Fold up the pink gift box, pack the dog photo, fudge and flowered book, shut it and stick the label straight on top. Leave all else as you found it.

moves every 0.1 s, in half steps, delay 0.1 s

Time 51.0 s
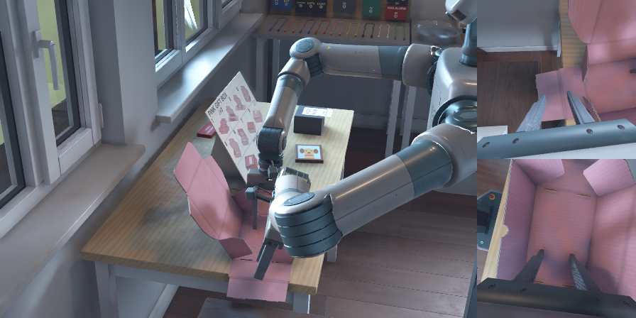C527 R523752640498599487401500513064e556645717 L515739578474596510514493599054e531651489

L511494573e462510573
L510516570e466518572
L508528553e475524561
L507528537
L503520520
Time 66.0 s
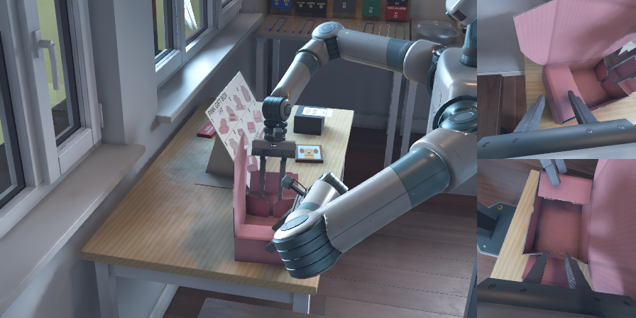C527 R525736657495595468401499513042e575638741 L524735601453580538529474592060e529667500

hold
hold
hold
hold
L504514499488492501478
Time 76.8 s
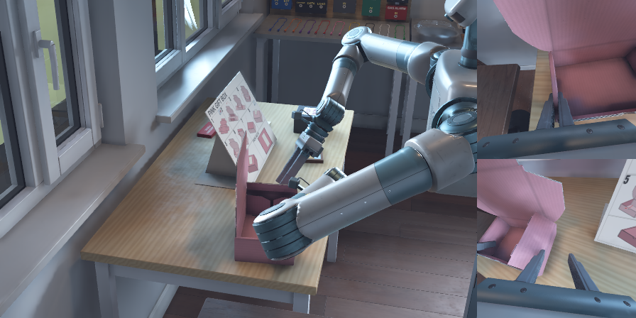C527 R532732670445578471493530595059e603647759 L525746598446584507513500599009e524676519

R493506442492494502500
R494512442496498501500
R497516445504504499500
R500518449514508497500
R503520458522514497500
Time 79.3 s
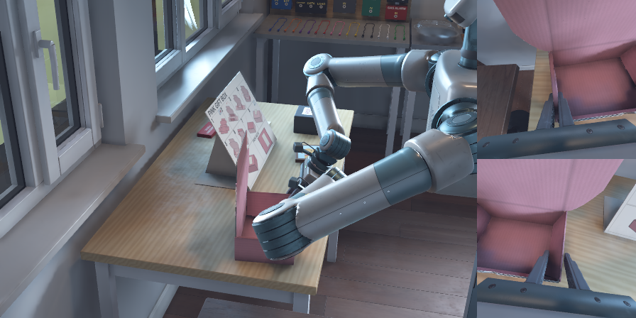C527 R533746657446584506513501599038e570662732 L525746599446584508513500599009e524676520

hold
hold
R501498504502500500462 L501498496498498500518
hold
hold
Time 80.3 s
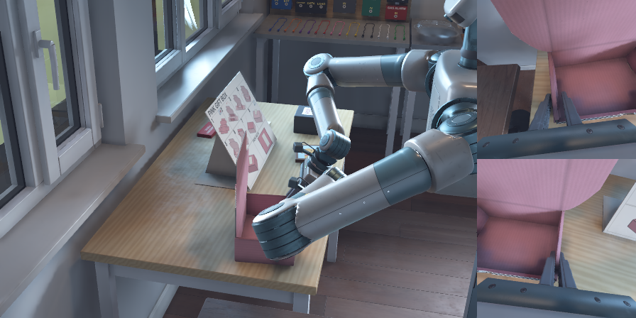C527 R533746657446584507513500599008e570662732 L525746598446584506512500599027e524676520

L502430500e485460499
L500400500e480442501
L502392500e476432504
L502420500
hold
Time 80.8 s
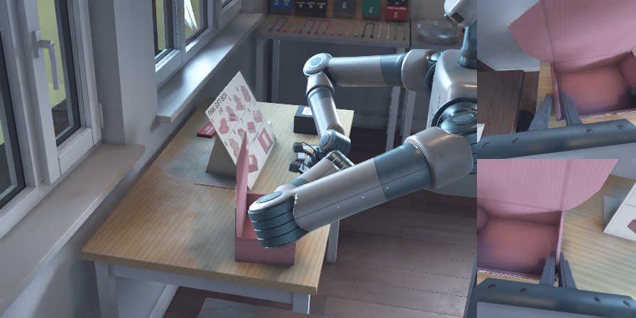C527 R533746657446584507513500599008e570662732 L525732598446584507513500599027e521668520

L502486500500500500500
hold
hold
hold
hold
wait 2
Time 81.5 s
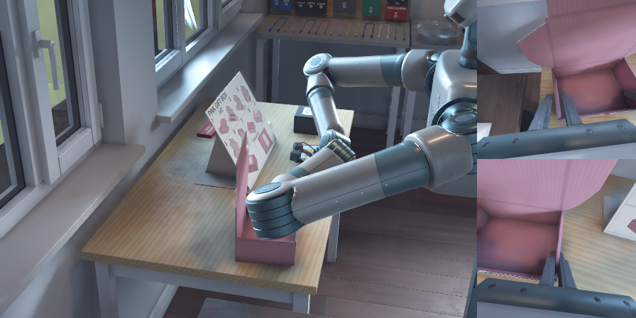C527 R533746657446584507513500599008e570662732 L525727598446584507513500599027e520664521

hold
R504498499498500500508 L507494546501500487497
L509490592502502475496e483486568
L512486631504502464497e480486591
R500498502500500500508 L512488639505504462500e485486594
L508492640505502460497
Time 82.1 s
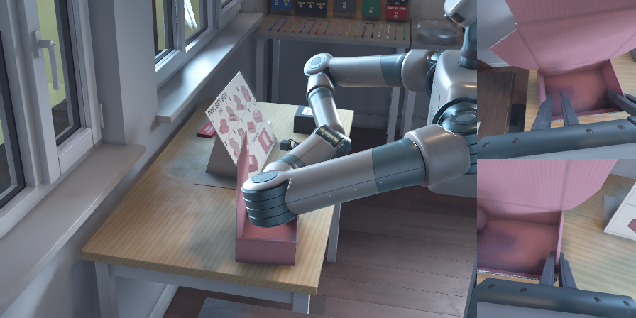C527 R533746658446584507513500599009e570662733 L527725616461592508513497599020e517662534

L502496637505504460500
L491502636507504459497
L483510636507504461500
L476514635507502461497
L476518627506502464500
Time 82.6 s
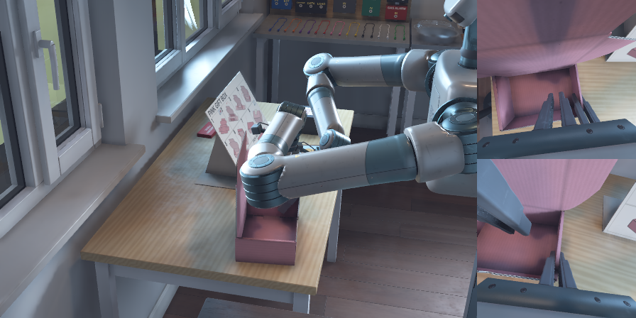C527 R533746658446584507513500599009e570662733 L524727646491599511513490599011e517664555

L484528588504502474497e514518569
L492540545
L498544511503500497497
L500544498
L499536496
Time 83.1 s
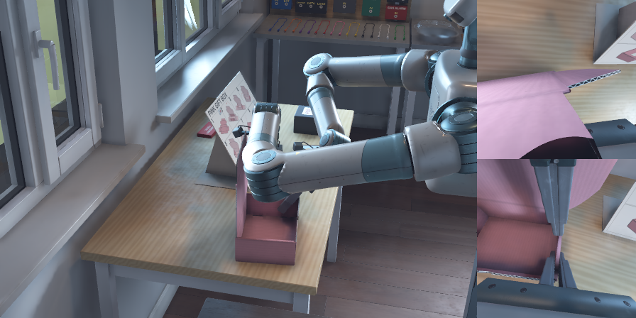C527 R533746658446584507513500599009e570662733 L522733658503599513513486598000e520667564

L499540496500500502500
L501538498
R501496498500500500508 L501536498
hold
hold
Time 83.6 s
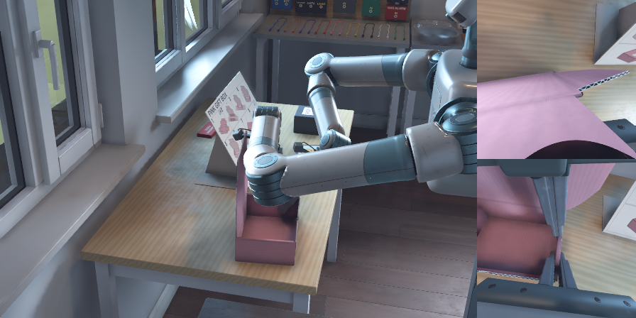C527 R533746658446584507513500599009e570662733 L522734658502599515513485598000e520669563

hold
hold
hold
R501496496500500500523
hold
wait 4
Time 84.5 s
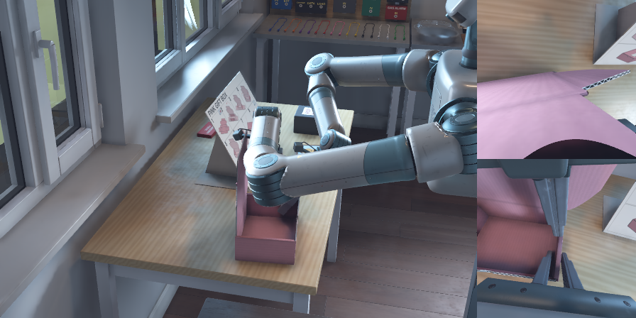C527 R533746657446584507513500599032e570662733 L522734658502599515513485598000e520669563

hold
hold
L501522494
L502482491
L502438481494500501500
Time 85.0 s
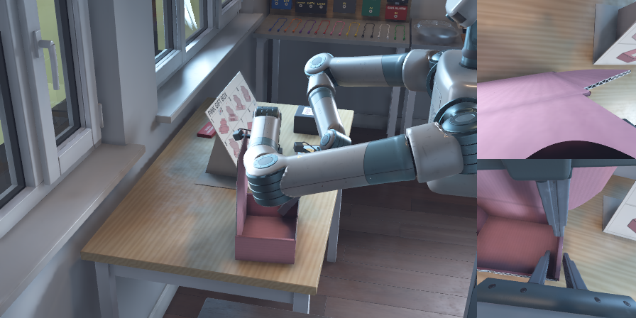C527 R533746657446584507513500599032e570662733 L522734658502599515513485598000e520669563

L500414449490500502500
R504496499 L501414409484500502500e478438450
L503444374480500503500e481452426
R503490497500500498500 L505466357480500503500e485464411
R500448498499500486500 L510480350484500502500e492476395
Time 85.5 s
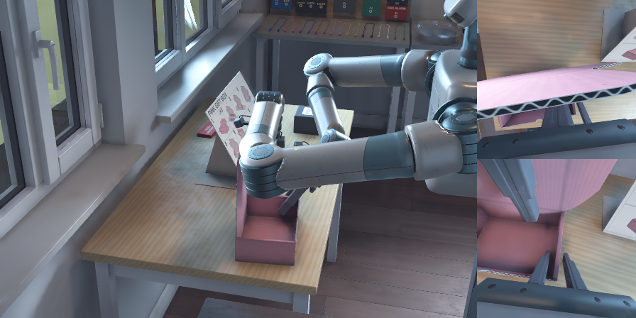C527 R533745658446584507513500599032e570662733 L522720640500600505513495599000e516659552

R501400504497498472500 L518482348e499484381
R507374523500490463500 L524484348494500499500
R519380547501478463500 L524484348
R530420585505462470500 L512488349
R538462618507450478500e624428600 L494492353
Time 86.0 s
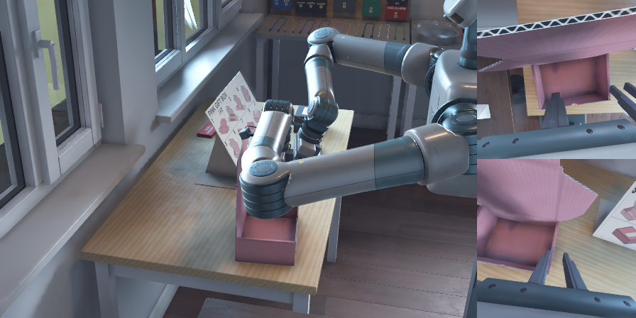C527 R535724665465594503502497600032e576637742 L525717608499600501513499599000e518656523

R545496639508440484500e648456603 L465502362
R547506647509438486500 L437510373
R547510647509436488500 L412518387
R545510648509436488500 L394522400
R545510648509436488500e635496548 L384524410
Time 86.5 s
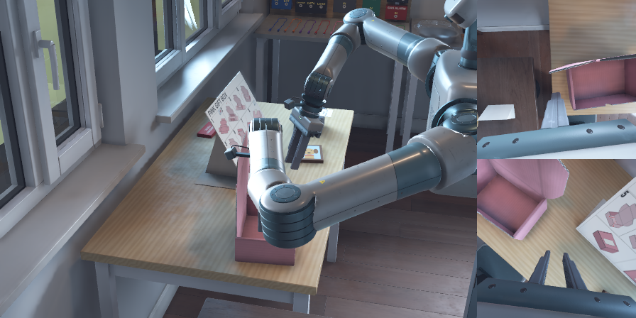C527 R544725692475597496462494592032e602631759 L514719584500600500513500599000e525655501

R545510648511436487500e619500536 L388524417
R545510648512436489500 L420518441
R545510648512436489500 L460510468
R547510647512436489500 L488500491
R547508649512436489500
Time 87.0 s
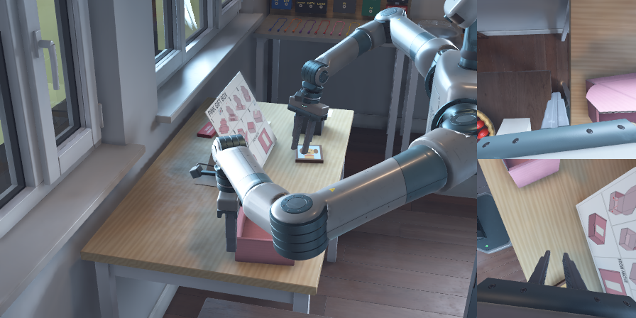C527 R554727728487599494421493560032e634633769 L497723571500600500513500599000e529655492

R547510647511436487500
R545510648511436487500
R545510646511434487500
R543508640512438489500
R531504597508456492500
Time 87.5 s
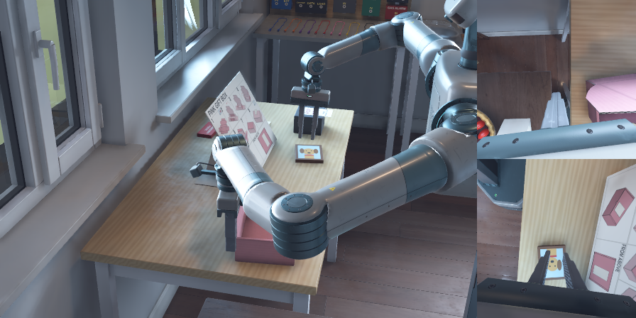C527 R563730759498600497401499517032e645636769 L496723571500600500513500599000e529655492

R516502552
R505498513504492499500
R500498500
hold
hold
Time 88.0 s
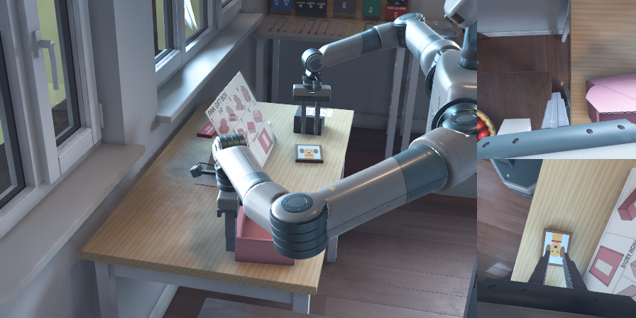C527 R565730766500600499400500507032e647637770 L496723571500600500513500599000e529655492

hold
hold
hold
R501496496
hold
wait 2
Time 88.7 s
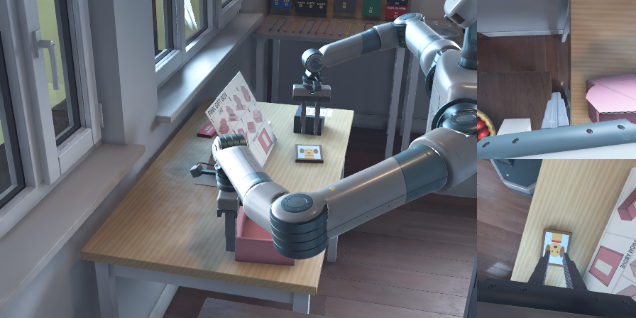C527 R565730766500600500400500507032e647637770 L496723571500600500513500599000e529655492

E498499
E481495
E453488
E423481
E406476
E409477
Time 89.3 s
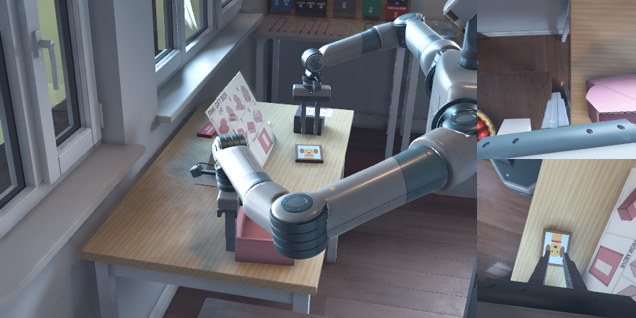C527 R565730766500600500400500507032e647637770 L496723571500600500513500599000e529655492

E434483
hold
hold
hold
hold
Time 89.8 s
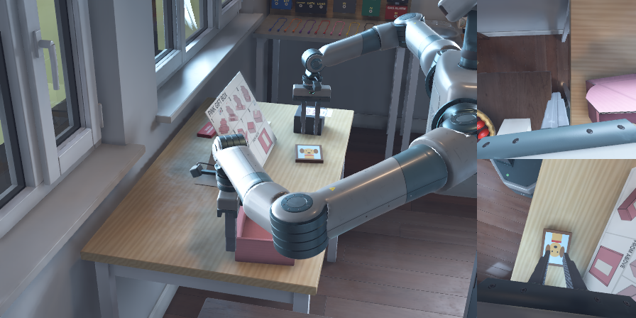C527 R565730766500600500400500507032e647637770 L496723571500600500513500599000e529655492

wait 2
R504516499500500500540e487490501
R506532500500500500540
R507546502500500500540
R507550502501500502540
R508548501501498502540
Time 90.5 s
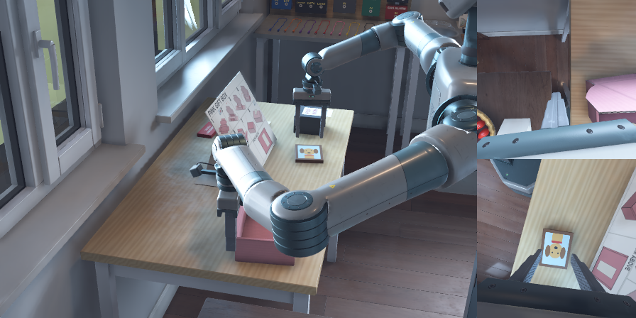C527 R566736766500600499400500507089e644637769 L496723571500600500513500599000e529654492

R508548501501498502524
R508554501
R504558499500500500500
R502552499
R500540497
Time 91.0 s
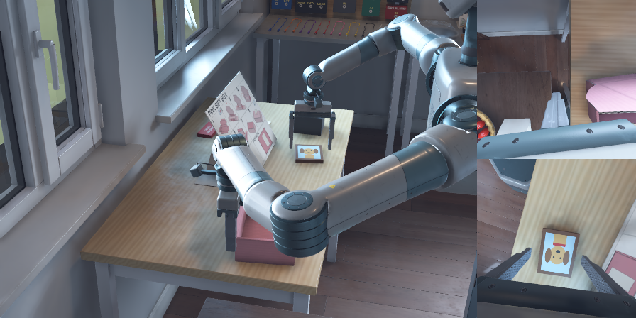C527 R567748767500600500400500506128e641639769 L496723571500600500513500599000e529654492

R502522499
hold
hold
hold
R500496497500500500460
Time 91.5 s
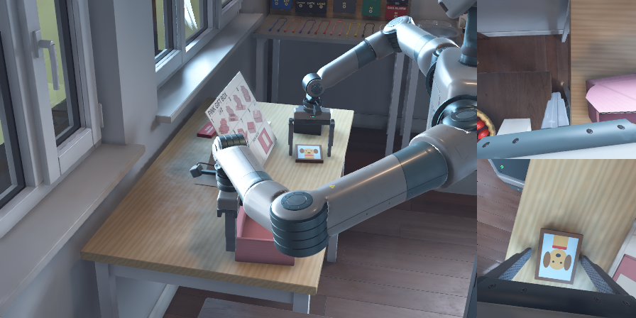C527 R567752767500600500400500506128e640640769 L496723571500600500513500599000e529654492

R500496497500500500460
R500496497500500500460
R502498499500500500460
R502498499500500500490
R502498499500500500490
R502496499500500500490
R502484499
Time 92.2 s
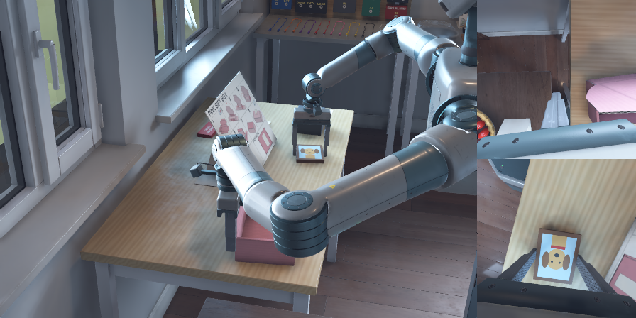C527 R567752767500600500400500506099e640640769 L496723571500600500513500599000e529654492

R502468499
R502442499
R500424497
R503436497
hold
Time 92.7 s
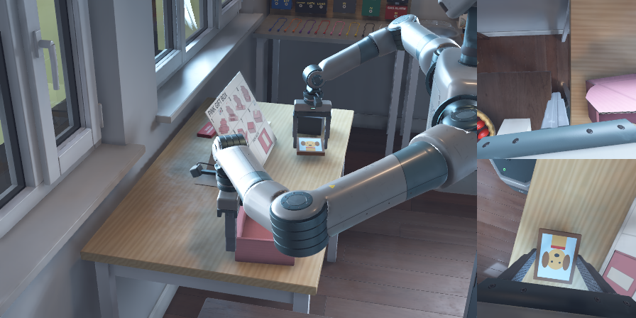C527 R567742767500600500400500506099e644638769 L496723571500600500513500599000e529654492

hold
hold
hold
hold
R489490448
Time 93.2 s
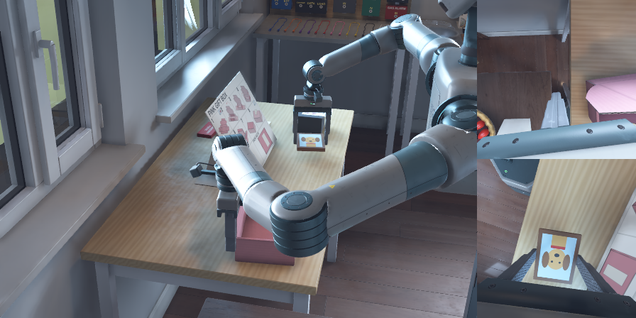C527 R567741767500600499400500506099e645638769 L496723571500600500513500599000e529654492

R475486399501502502500
R464480359
R463480349
R464480348499502498500e413492492
R466482349e403486484
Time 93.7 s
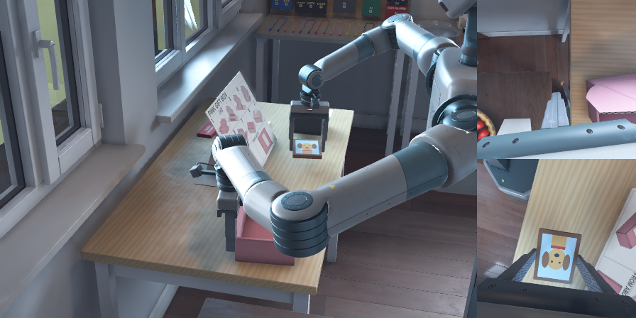C527 R560738741500600501400500507099e634637769 L496723571500600500513500599000e529654492

R464480350
R464480350
R466480349500502500500
R464480348e375496458
R464482350e366490445
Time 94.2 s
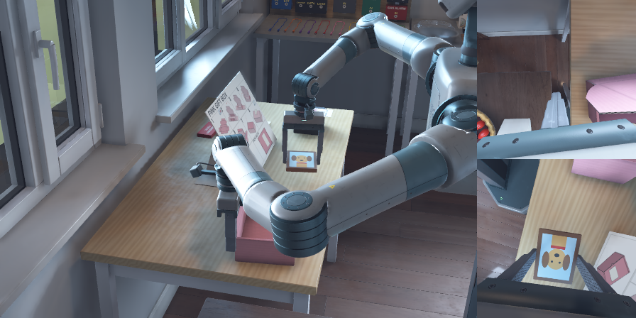C527 R552734709500600501400500509099e610636763 L496723571500600500513500599000e529654492

R464482350
R464480350497502500500
R464480350
R464480350e375496410
R464482350498502501500
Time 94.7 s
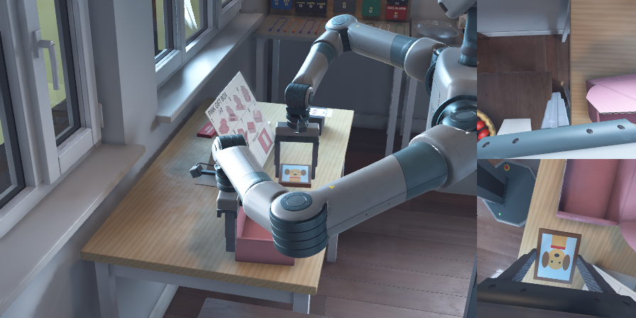C527 R544731677500600500400500510099e582634747 L496723571500600500513500599000e529654492

R464482350
R464482350
R461482350500502500500e399502379
R458482353e407500374
R445486359e416500369
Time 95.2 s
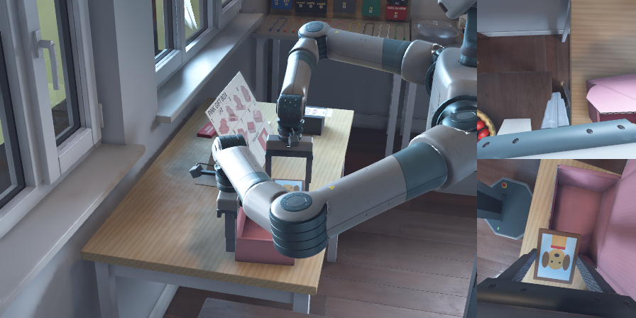C527 R536728648500600500401500511099e562634728 L496723571500600500513500599000e529654492

R436490373e432504381
R452494412
R474496456
R492496488
hold
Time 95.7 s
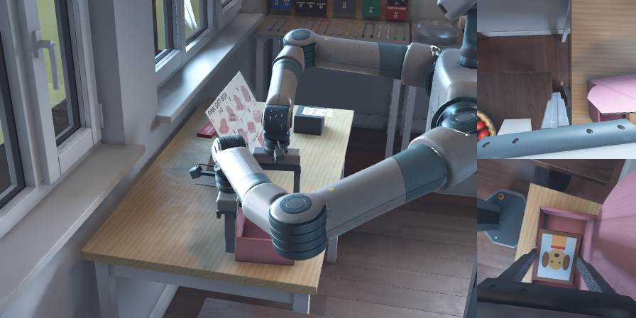C527 R526726627500600500401500512099e549634705 L496723570500600500513500599000e529655492

hold
hold
hold
R503498503
R502498506
